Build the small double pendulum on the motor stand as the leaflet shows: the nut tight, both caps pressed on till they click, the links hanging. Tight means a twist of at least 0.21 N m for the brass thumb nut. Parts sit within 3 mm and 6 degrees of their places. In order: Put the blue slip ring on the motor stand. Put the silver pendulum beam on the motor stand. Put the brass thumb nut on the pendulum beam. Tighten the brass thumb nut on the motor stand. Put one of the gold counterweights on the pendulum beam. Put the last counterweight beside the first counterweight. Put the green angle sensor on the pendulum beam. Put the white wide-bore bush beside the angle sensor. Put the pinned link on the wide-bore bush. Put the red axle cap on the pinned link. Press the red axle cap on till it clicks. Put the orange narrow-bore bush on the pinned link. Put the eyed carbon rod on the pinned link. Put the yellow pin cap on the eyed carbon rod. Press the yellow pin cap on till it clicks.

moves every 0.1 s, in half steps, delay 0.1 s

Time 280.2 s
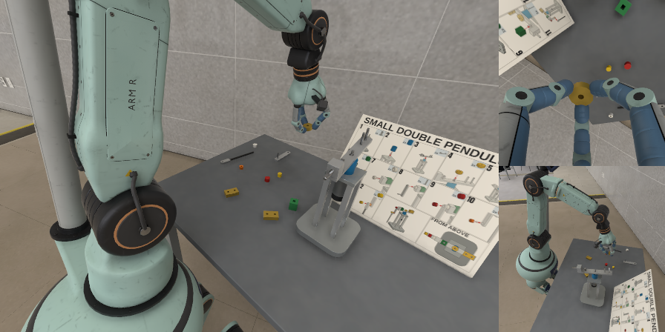C534 R547564401524595521407516533022t500481646i516509646m483510647e470479336

R523432398494524504500
R527438398492528508500
R543458404488534514500
R559478414484540518500
R560504434484538516500
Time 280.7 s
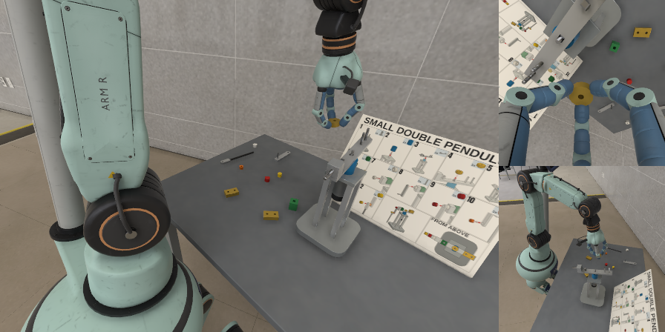C534 R555550374520597509418512556022t500481646i516509646m483510647e463477331

R550526454486530514500
R528536476492518508500
R508536492496506502500t500509496i489494495m512492494
R500522498t500508497i490495496m510492495
Ri491495496m509493495
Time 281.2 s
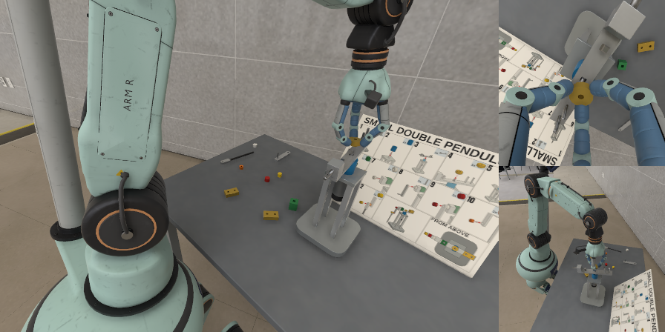C534 R563557365513599498428510569022t500481646i516509646m483510647e475479336

hold
Rm510493495
hold
R502502502500500502500
R506506502500500504500
R506508502
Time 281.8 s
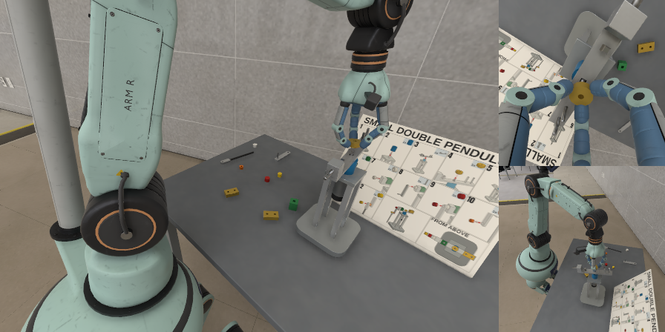C534 R564557365512599498428510569023t500480647i516509646m483509647e475480336

R504508502500500502500
R502506502
R500504500
hold
R500502500
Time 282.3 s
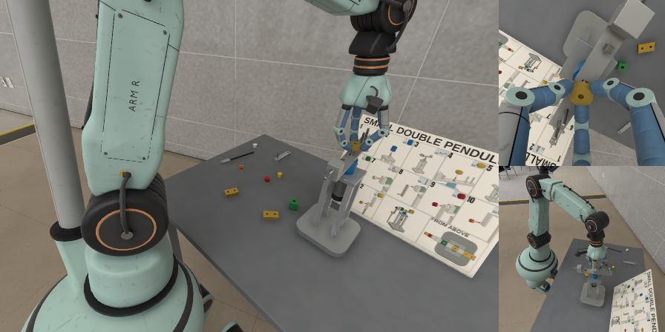C534 R565559365511599498428509569023t500480647i516509646m483509647e478480337

hold
hold
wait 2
R500502500
R500504500
R500506500
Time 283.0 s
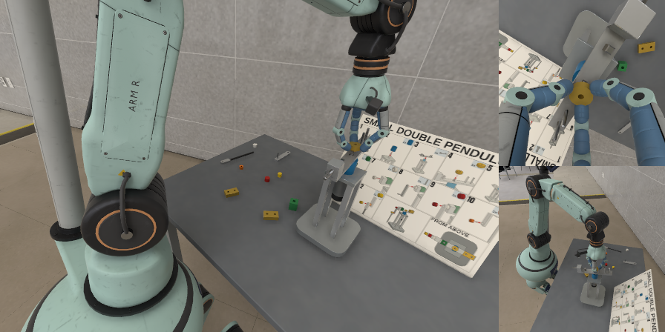C534 R565560365511599498428509569023t500480647i516509646m483509647e478480337

R500506500
R500506500
R500506500
R500508500
R500508500
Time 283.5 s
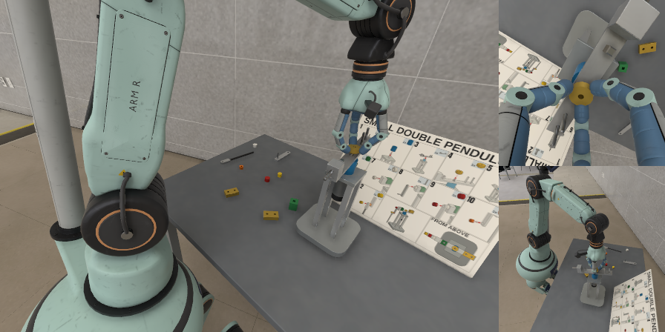C534 R565561365511599498428509569023t500480647i516509646m483509647e478480337

R500506500
Ri490494495
R500502500
hold
hold
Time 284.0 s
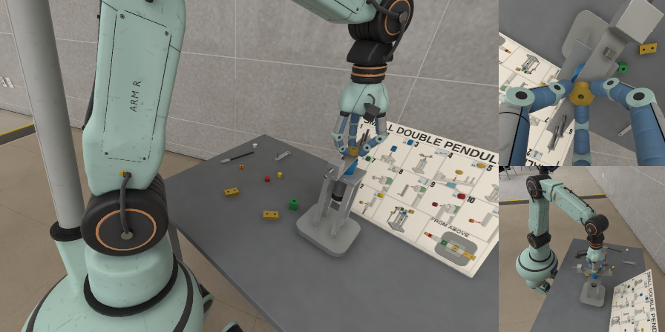C534 R565562365511599498428509569022t500480647i516509646m483509647e478480337

Rt500506498i493496497m507495497
Rt500502499i498498499m503498499
Rt500499500i501501500m499501500
Rt500497500i503502500m497502500
R500502500t500496500i503502500m496502500
hold
Ri502501500
Rm498501500
R500498500502500502500m498501500
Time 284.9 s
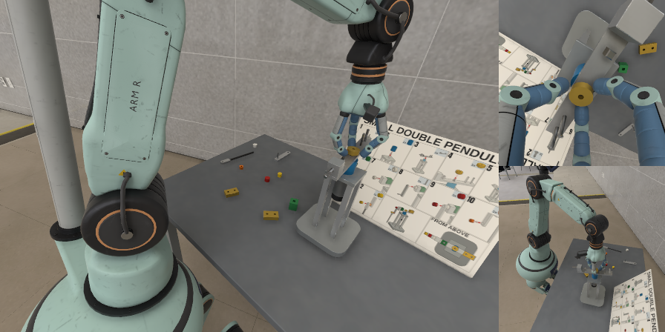C534 R565563365511599498428509569031t500475647i520512647m480511647e478480337

R502490500504500512500m498501500
R504482500504500522500
R506482498502500516500m501500500
R504486498i501500500m501500500
R498490500500500502500
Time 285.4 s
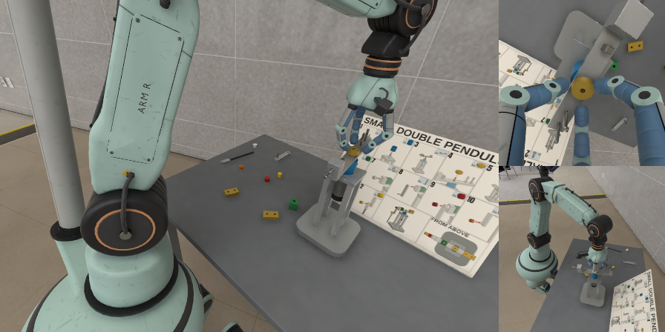C534 R565559365500600500428500569033t500475647i520512647m478512647e483482338

hold
hold
hold
Rt500506500i496498500m505497500
hold
Rt500506500i496498500
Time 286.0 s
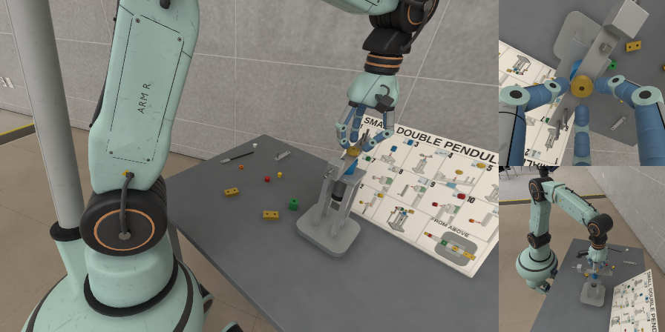C534 R565558365500600500428499569032t500476647i521512647m479512647e483482338

Rt500505500i496498500m505497500
Ri496498500
Rt500504498i496498498m504497498
Rt500501500i497499500m501499500
hold
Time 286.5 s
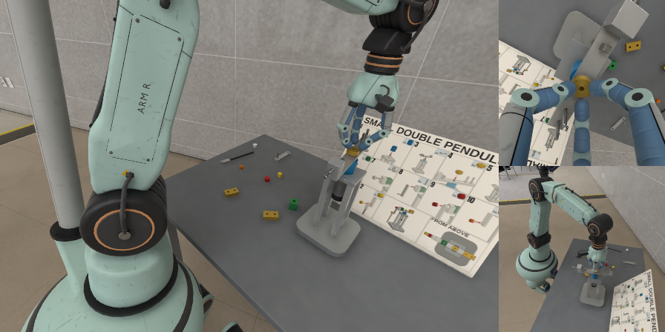C534 R565558365500600500428499569016t500484647i515509646m486508647e483482338

hold
R500506500
R500512500
R500512500
R502508500500508500500
R502508500500546500500
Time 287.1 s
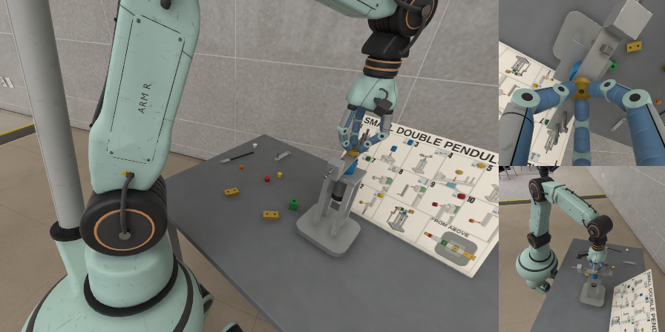C534 R565560365500600500428499569015t500485647i513508647m486508647e483482338

R500508500500586500500
R500508500500608500500
R500508500500610500500
R500508500500612502500t500500499
R500508498500610502500m500499500
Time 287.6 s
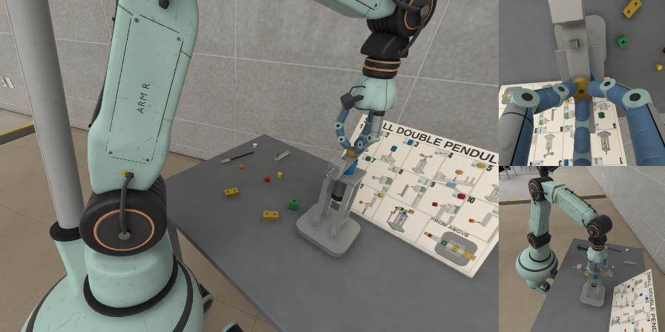C534 R565560365501600501494499600015t500485647i514508647m487508647e483482338

R500508498500612500500
R500508500500612500500
R500508500500610502500
R500508498500612502500t500499501m499498500
R500508498500610502500
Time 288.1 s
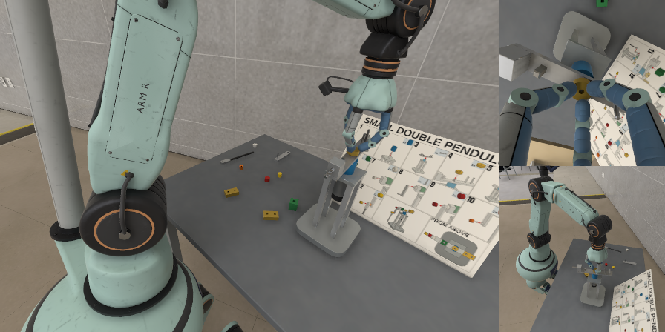C534 R565560365501600500583499556015t500485646i514507646m487509646e483482338

R500508500500610500500
R500508500500610500500
R500508500500610502500
R500508500500612502500
R500508500500612500500m499498501
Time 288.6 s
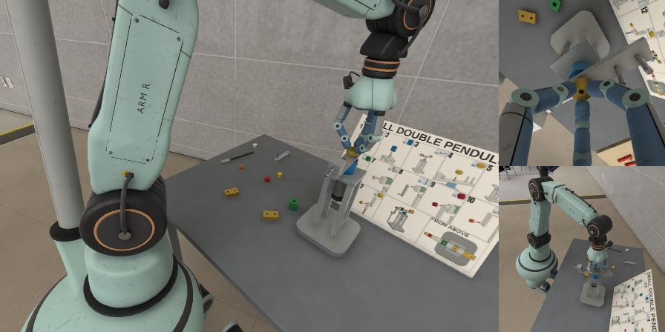C534 R565560365501600500591499458015t500485646i514507646m487508646e483482338

R500508500500610500500i499502501
R500508500500612500500
R500508500500610500500m499497501
R500508500502612500500
R500508500502612500500i499503500
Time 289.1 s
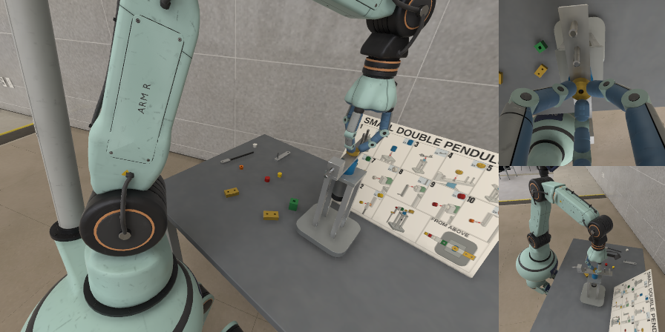C534 R565560365500600499511499401015t500484647i513507647m487508647e483482338

R500508502500612502500m499498500
R500508502500610502500
R502508502500602500500i500502500
R502508502500564500500
R502508502500524500500
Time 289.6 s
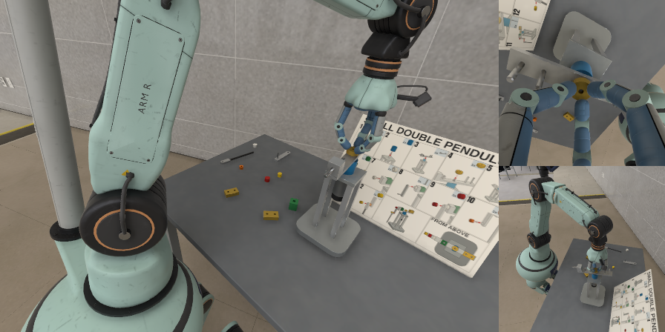C534 R565560365499600500422499438015t500484647i513508646m487508647e484482338

Rt500500501
Ri500501501
R502506500
R500498500
R500492500500494500500i501500500m499497500
R500492500500452500500m500499500
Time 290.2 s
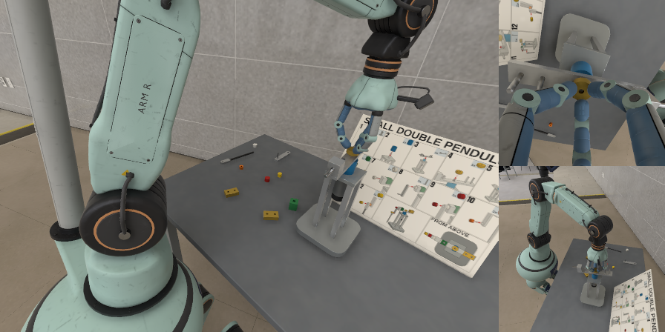C534 R565560365499600500416499446015t500485647i513509647m486507647e484482338

R500496500500406500500t500500499i500499499m501501500
R500500500500388500500i500499500m501502500
R500500500500382500500
R500500500500380500500
R500500500500382500500
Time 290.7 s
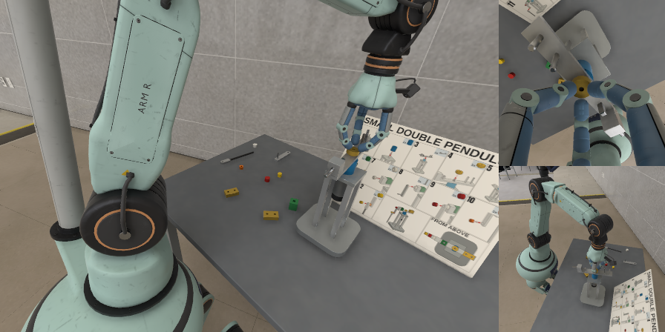C534 R565559365500600500480499402015t500484647i513508647m487507647e483482338

R500500500500382500500
R500500500500384500500
R500500500500382500500
R500500500500384500500
R502500500500384500500
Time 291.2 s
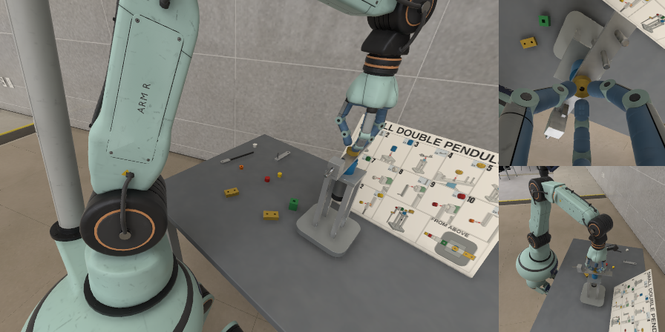C534 R565559365500600499579500439015t500484647i513508647m487508647e483482338

R502500500500382500500
R500500500500380500500
R500500500500384500500
R500500500500384500500
R500500500500382500500
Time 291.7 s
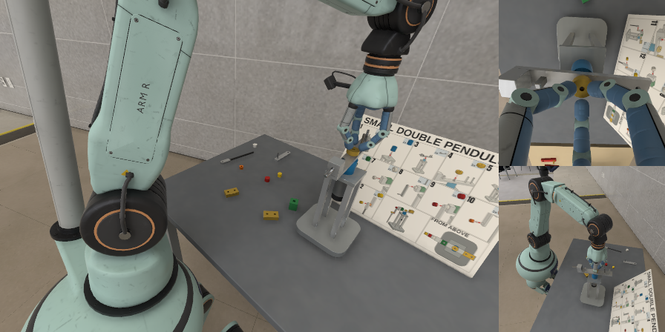C534 R565559365501600500590499543015t500484647i513508647m487508647e483482338

R500500500500382500500
R500500500500382500500
R500500500500384500500
R500500500500380500500
R500500500498382500500
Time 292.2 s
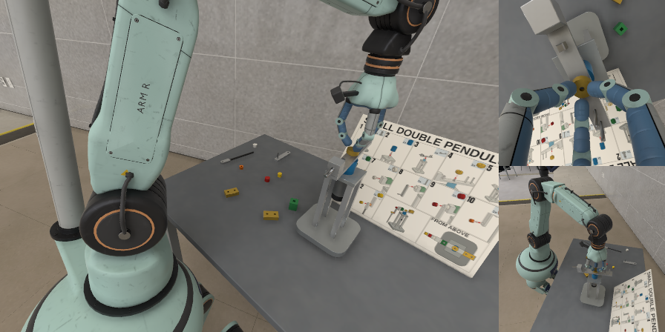C534 R565559365500600501501499600015t500484647i513508647m487508647e483482338

R500500500498382498500
R500500500500382500500
R500500500500384500500
R500500500500384500500
R498502500500388500500
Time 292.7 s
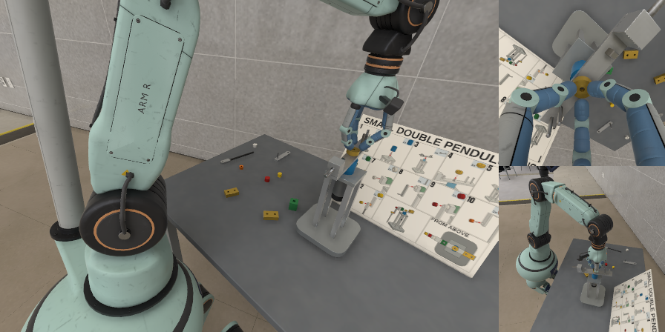C534 R565559365500600500412499547015t500484647i513508647m487508647e484482338

R500508500500430500500
R500514500500482500500
R500512500500546500500
R502508500500594500500
R502508498500616500500
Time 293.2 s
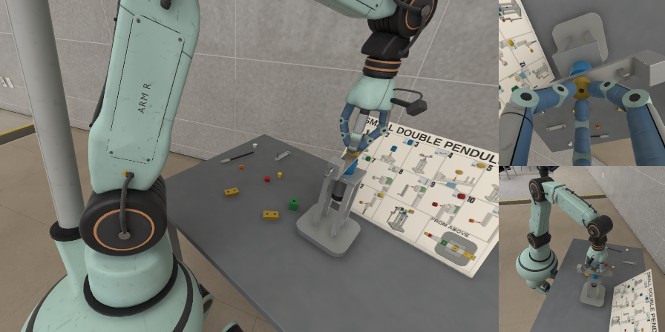C534 R565560365499600500400499510014t500484646i513508647m488508645e484482338

R502508498500622500500m498500502
R502508498500620500500m497499502
R502508498498618502500
R500508498498620502500m496499502
R500508498500620502500
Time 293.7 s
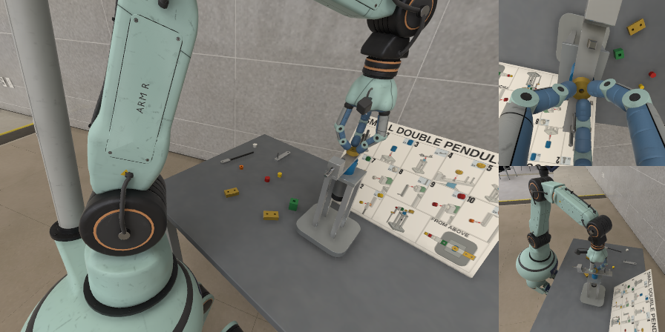C534 R565560365500600501463499593015t500485646i514508647m488509646e483482338

R500508498500620502500m495498502
R500508498500620502500
R500508498500620502500m495498503
R500508498500622502500m494498503
R500508498500622502500
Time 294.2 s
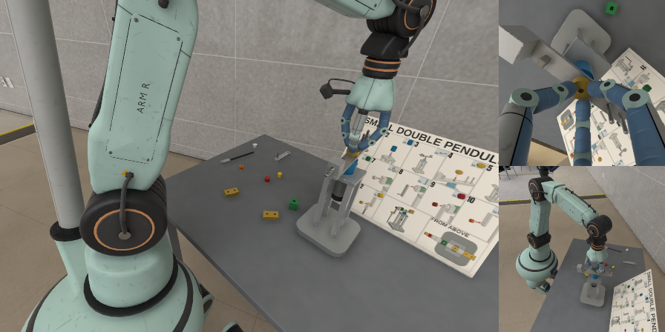C534 R565560365501600501566499575014t500485646i513508647m488508646e483482338

R498508500500622502500m493498503
R498508500500620502500
R498510500500620502500m493499503
R498510500502620502500m493499503
R498510500502620502500m492499503
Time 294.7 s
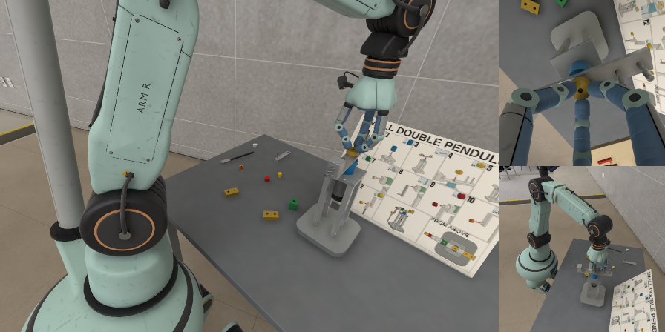C534 R565560365501600499596499474014t500485646i513508647m488508646e483482338

R498510500500620502500
R498510500500618502500
R498510502502620500500m491499503
R498510502502620500500
R500510502500620500500
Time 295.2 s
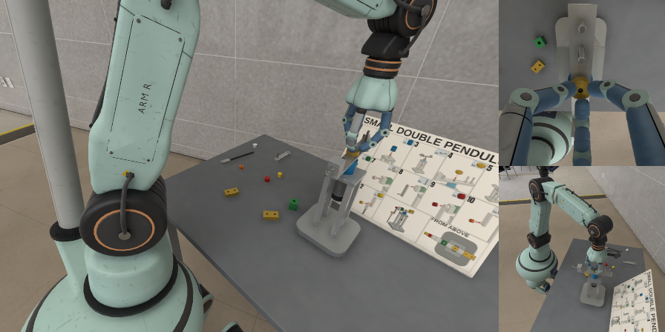C534 R565560365500600499519499402014t500485646i513508647m488507646e484482338

R500510502500622500500m490499503
R500510504500622500500
R502508502500612500500m490500504
R502508502500572500500m490500504
hold
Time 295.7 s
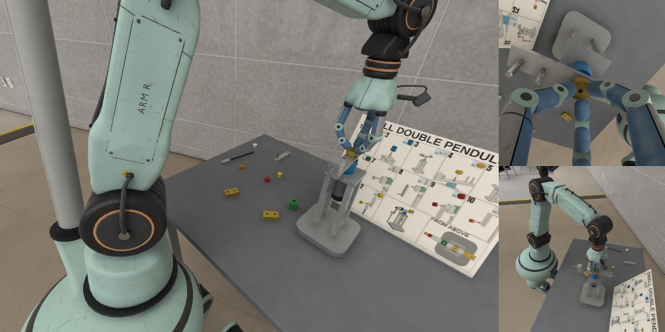C534 R565560365499600499423499437015t500485646i513508647m487507646e484482338

R502510504500506498500
Rm490500504
R502508502500502500500
hold
hold
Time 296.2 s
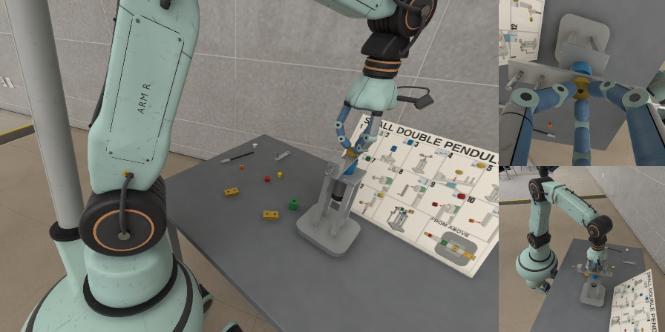C534 R565560365499600500415499447015t500485646i513508647m487507646e484482338

R502500502
R502494502500494500500
R500494502500452498500m498501501
R498496500500406498500m506501498
R498498500500388500500m508501497
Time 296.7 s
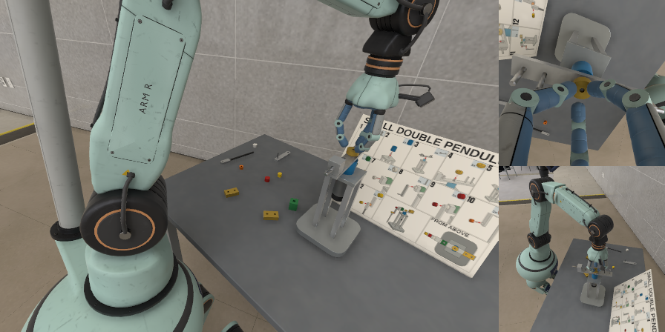C534 R565559365500600500425499434020t500485646i513508647m478507650e484482338

R502500500500382500500
R502500500500380500500
R500500500500382500500
R500500500500384500500
R500500500500382500500
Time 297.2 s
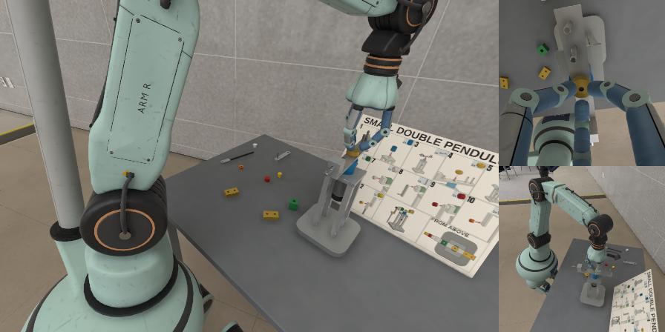C534 R565559365500600500524500403016t500484646i513508647m486508647e483482338

R500500500500382500500
R500500500500382500500
R500500500500382500500
R500500500500382500500
R500500500500382500500
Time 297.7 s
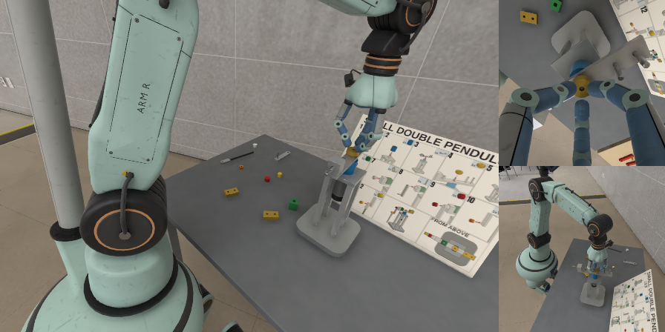C534 R565559365500600500598500478016t500484646i513508647m486508647e483482338

R500500500500382500500
R500500500500382500500
R500500500500382500500
R500500500500380500500
R500500500500380500500
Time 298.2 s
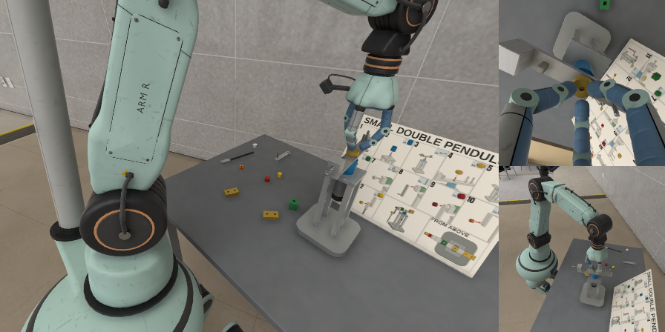C534 R565559365500600501564499577016t500484646i513508647m486508647e483482338

R500500500500384500500
R500500500500384498500
R500500500500382498500
R500500500498380500500
R500500500498382500500
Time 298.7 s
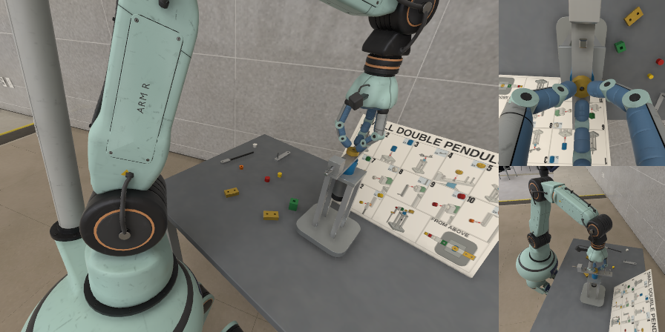C534 R565559365500600501459499591016t500484646i513508647m486508647e483482338

R500500500500382500500
R500500500500382500500
R500502500500392500500
R500508500500430500500
R500514500500482500500
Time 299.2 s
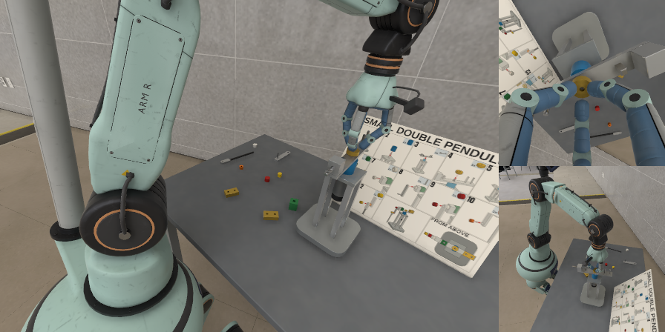C534 R565559365499600500400499506016t500484646i513508647m486508647e484482338

R500510500500546500500
R500504500500594500500
R500506500500616500500m500499500
R500506500500622500500m500498500
R502504500500622500500
